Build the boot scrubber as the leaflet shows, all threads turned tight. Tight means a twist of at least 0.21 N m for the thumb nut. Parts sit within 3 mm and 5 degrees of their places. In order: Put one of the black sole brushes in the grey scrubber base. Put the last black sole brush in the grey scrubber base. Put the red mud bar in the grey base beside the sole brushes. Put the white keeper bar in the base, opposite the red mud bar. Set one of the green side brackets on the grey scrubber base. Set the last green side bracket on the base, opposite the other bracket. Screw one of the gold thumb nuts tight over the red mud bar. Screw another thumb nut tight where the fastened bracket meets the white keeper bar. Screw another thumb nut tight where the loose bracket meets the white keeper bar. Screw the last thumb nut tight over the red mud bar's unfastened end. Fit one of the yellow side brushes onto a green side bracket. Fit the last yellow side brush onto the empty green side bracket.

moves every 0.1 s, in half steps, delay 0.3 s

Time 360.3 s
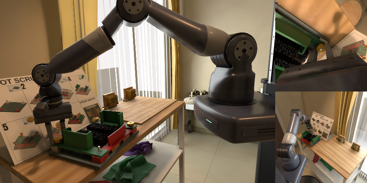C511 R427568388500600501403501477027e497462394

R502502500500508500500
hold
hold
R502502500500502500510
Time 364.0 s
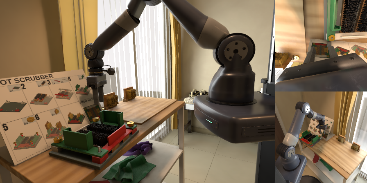C511 R453550445500600499483499401042e515439424

R519500545502462500500
R517502547500460498500
R515504547500462498500
R511504546500462500500
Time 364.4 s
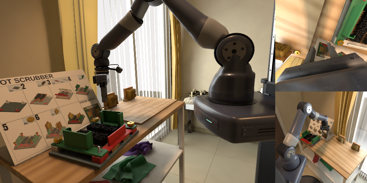C511 R458550455500600499512499401042e518439428

R505506547500462500500
R501508549502462500500
R497512546502462500500
R493512545500462500500
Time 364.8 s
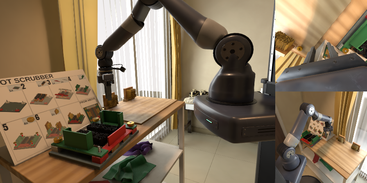C511 R460551467501600498543498410042e518442435

R487514543500462500500
R481516542502464500500
R475518541502462500500
R467522541500462500500
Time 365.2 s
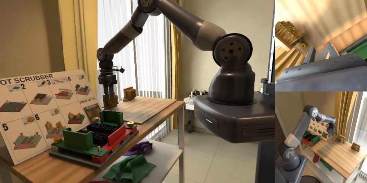C511 R458554476501600499567498426042e516447441

R456528546500466500500
R448534549502472500500
R455528540502484500500
R472518526
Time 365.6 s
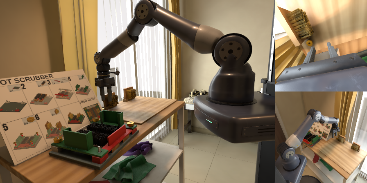C511 R450559486502600499585498447042e511460446

R486508512
R495502503500500502500
hold
hold
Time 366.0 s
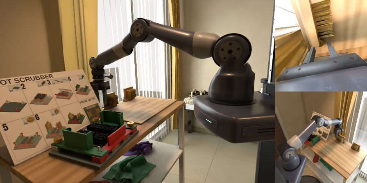C511 R443565492502600500588498453042e507473450

hold
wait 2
R501496496
hold
hold
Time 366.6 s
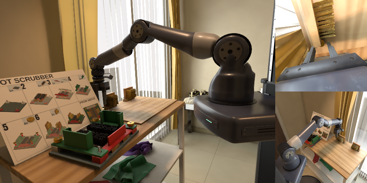C511 R443564493502600500588498453042e507473450

R502498500
hold
R502504500
R502516498
R500530498
R501540496
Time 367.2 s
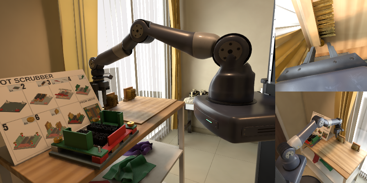C511 R443564492502600500588498453042e507473450

R502540498
R502532498
R502520500
hold
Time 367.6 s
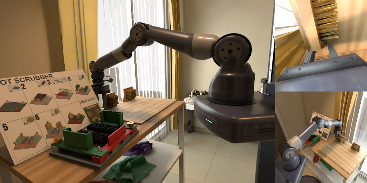C511 R443570492502600500588498453042e506476450

hold
R502498498500500500460
R502498498500500500460
R502498498500500500463
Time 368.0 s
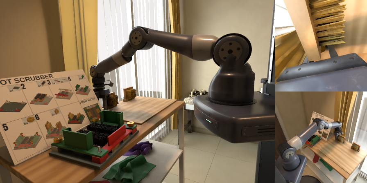C511 R443575492502600500588498453042e505480451

hold
hold
hold
R502482498
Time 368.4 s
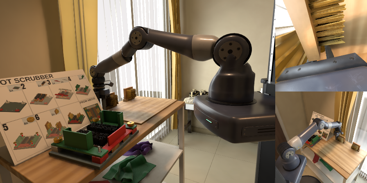C511 R443575492502600500588498453026e505480451

R507464497
R525444486500496502500
R547434473500492500500
R567430462500486500500
R574436457500480500500
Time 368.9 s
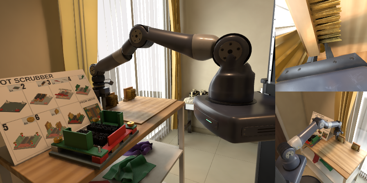C511 R443572492502600500588498453026e506477450

R578436455500476500500
R580438454500472498500
R580442452498470498500
R579442448498470498500
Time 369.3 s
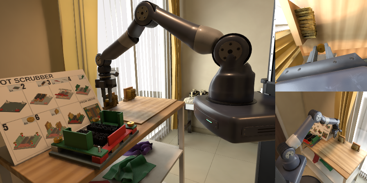C511 R456558484501600500593499463026e514454445

R574446443500472498500
R569450432500470498500
R559460420500470500500
R549468408500470500500
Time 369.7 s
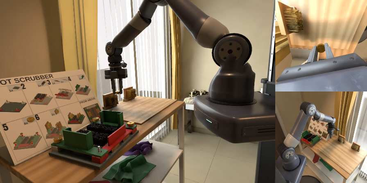C511 R475544472501600500599499486026e530431435

R533480402500472498500
R520492398500472498500
R506502396498472500500
R497510392498470500500
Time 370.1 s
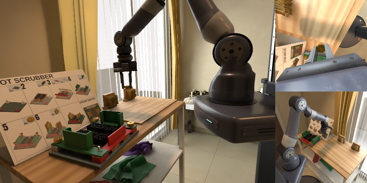C511 R487536454501600501600499508026e541420422

R486518393500470500500
R480522396500472500500
R474526397498472500500
R473528399498472500500
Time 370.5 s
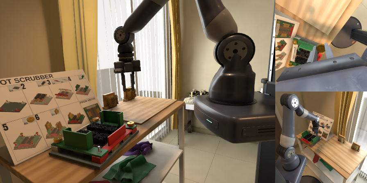C511 R487537432502600502595498530026e541418413

R473530401498470502500
R473530401498470502500
R473530401500472502500
R475532399500472500500
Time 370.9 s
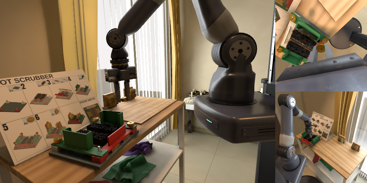C511 R483542412502600502588497547026e536420406

R477536399500474500500
R477536403498478502500
R480536410498486502500
R483536416498492500500
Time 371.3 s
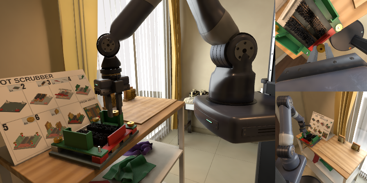C511 R477549390501600503575497566026e528425395

R487530437500496500500
R494518463
R499508484
hold
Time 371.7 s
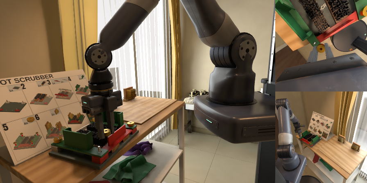C511 R472558369501600503567497574026e520434382

hold
hold
hold
hold
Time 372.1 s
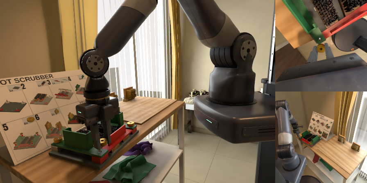C511 R471560365500600503567498575026e519435381

R503498505
hold
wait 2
R492502511498498500500
R483504518
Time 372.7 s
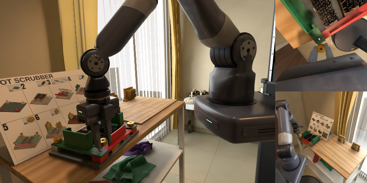C511 R471560366500600503567498575026e520435381

R481504517498500500500
R488502512
R493502507
R499504504
R502508502
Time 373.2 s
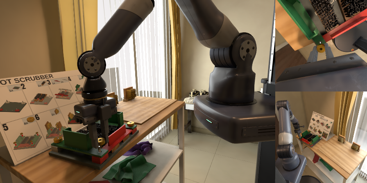C511 R468561368501600501566498575026e517437383

R502510502
R502510500
R502512500
hold
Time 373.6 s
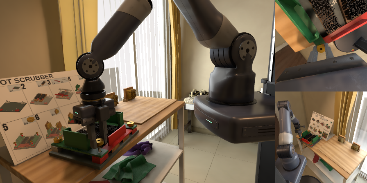C511 R467563369501600501566499575026e516437383

hold
R502506500
R502498500
R502490500
R502484500
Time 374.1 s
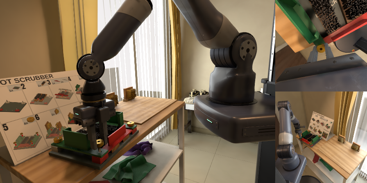C511 R467563369500600501566499575026e516438383

R509486495
R516492488
R521494483
R519494485
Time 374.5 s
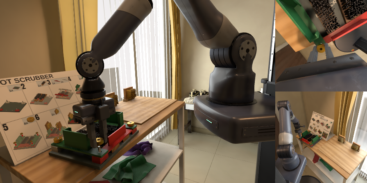C511 R468561368501600501566498575026e518436383

R513494492
hold
R502498500
hold
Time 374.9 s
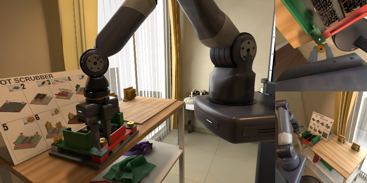C511 R471560365501600501566498575026e519435381

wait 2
R490502511
R481506519
R481506519
R487504516
R493504509
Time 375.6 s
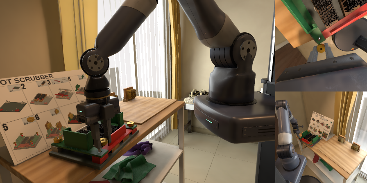C511 R471560366501600501566498575026e519435381

R499506504
R502506502
R504506503
R502502502
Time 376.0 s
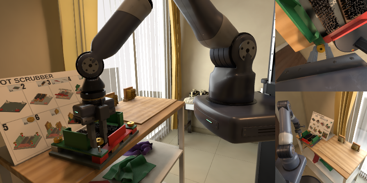C511 R467562369501600501566498575026e517437383

R500500502
R500502502
R500502500
R500502498
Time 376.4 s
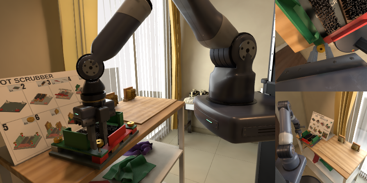C511 R467563369501600501566499575026e516438383

hold
R502504498
R504504499
hold
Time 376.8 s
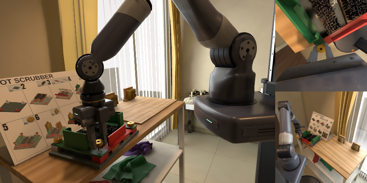C511 R467563369501600501566498575026e516438383

R506504501
R506506503
hold
R504508503
hold
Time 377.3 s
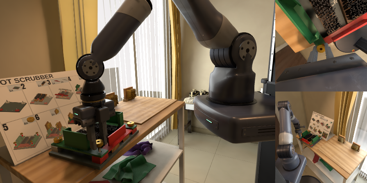C511 R467563369500600501566499575026e516438383

R502510500
R502512500
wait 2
R504506503
R504498503
R504492503
R502484498
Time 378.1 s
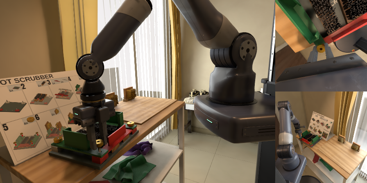C511 R467563369501600501566499575026e516438383

R509486493
R516492486
R521494485
R518492487498500500500
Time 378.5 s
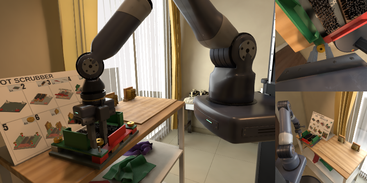C511 R467562369501600501566498575026e517437383

R511496492
R505498497
hold
hold
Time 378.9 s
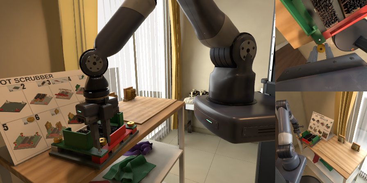C511 R471560365501600501566499575026e519435381

hold
R492502511
R483506518
R481506517
R486504514
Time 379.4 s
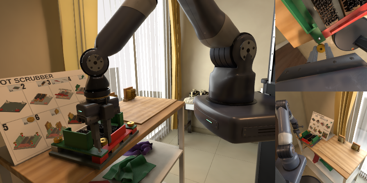C511 R471560365501600501566499575026e519435382

R493504509
R499506504
R503506505
R505506505
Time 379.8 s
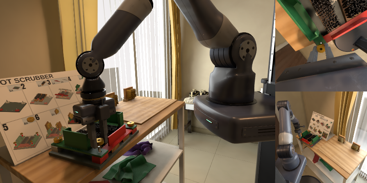C511 R467562368501600501566499575026e517437383

R501504504
hold
R498502502
R496502499
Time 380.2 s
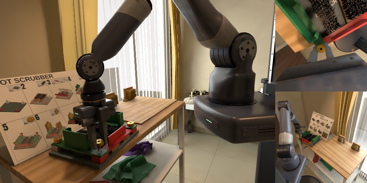C511 R467563369501600501566499575026e516437383

R496502497
R501504496500500502500
R505504495
R507504497
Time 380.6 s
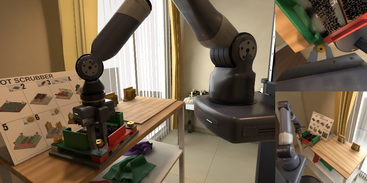C511 R467563369501600501566499575026e516438383

R508504499
R506500503
R505500505
R505500507
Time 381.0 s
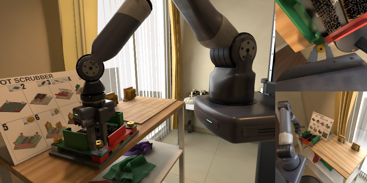C511 R467564368500600501566499575026e516438383

R503500505
R502502502
hold
R502502502
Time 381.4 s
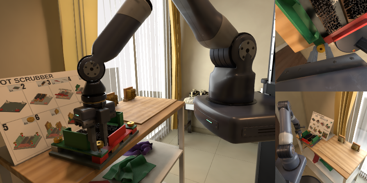C511 R467564369500600500566500575026e516438383

hold
hold
hold
hold
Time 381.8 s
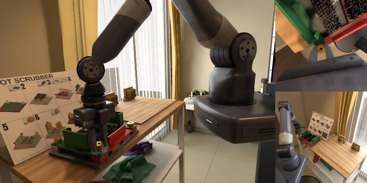C511 R467565369500600500566499575026e515438383

R502500502
R502504502
R502508502
R502508502
R502504502500508500500
R502502502500546500500
R502502502500588500500
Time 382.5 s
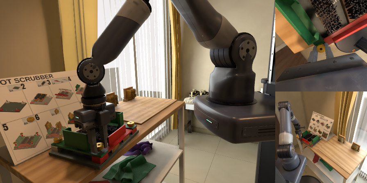C511 R467566369500600500566499575026e515439382

R502502502500606500500
R502502502500610498500
R502502502498614500500
R504502503498612500500
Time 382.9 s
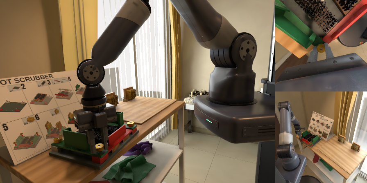C511 R467566368500600501592499540026e514440382

R504502503498612500500
R504502503498612500500
R504502503498612500500
R504502503498614500500
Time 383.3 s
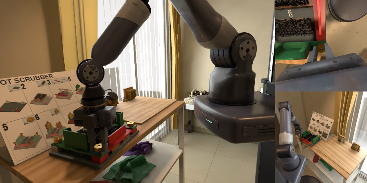C511 R467566368501600500595499469026e514440382

R504502503498612498500
R504502503498614498500
R504502501498614500500
R504502501498614500500
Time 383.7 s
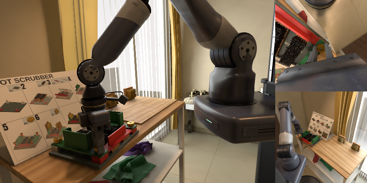C511 R467566368500600500542500409026e514439383

R504502501498614500500
R504502501498614500500
R502502500498612500500
R502502500498612502500
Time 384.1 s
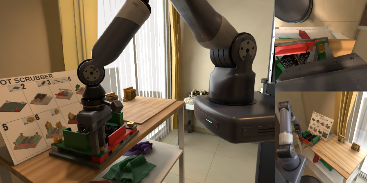C511 R467566369500600500461500408026e514439382

R502502500498610502500
R502502500498612502500
R502502500498612502500
R502502500498612502500
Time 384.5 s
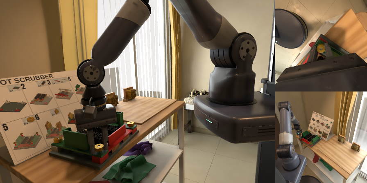C511 R467567369500600501403500477026e514440382

R502502500498614502500
R502502500498604502510
R502502500500568502500
R502500500500528502500
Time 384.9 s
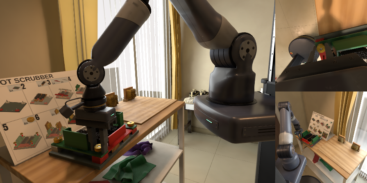C511 R467567369500600501412500548026e514440382

hold
R500498502
hold
hold
